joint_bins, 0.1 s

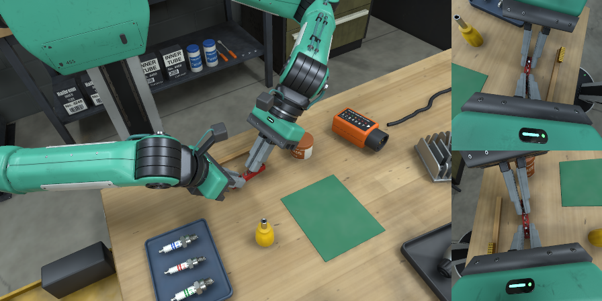R joints 68 4 -79 74 -87 61 -44, 571 210 899, -17 63 -76, 97 26 0, 13. L joints 39 60 -44 108 93 -64 138, 558 256 912, 17 -62 -76, -96 -27 0, 6. Torso joints 637. Camera 978 110 1429, -68 15 -72, 33 94 -12

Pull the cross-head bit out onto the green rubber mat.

128 128 128 128 128 128 128 0 129 128 128 128 128 127 127 0 128
